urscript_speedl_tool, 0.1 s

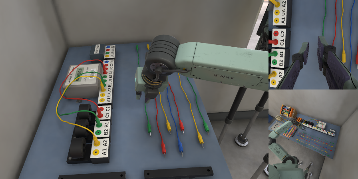R 3 472 481, -19 89 41, 98 17 8, 18. Base. Camera 617, -4 68 73, 100 6 0

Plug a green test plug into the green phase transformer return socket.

speedl(in_tool([-0.104, 0.064, 0.140, -0.32, -1.03, -0.01]), a=5)
rq_move(217)
set_base([0.000, 0.000, 0.00])
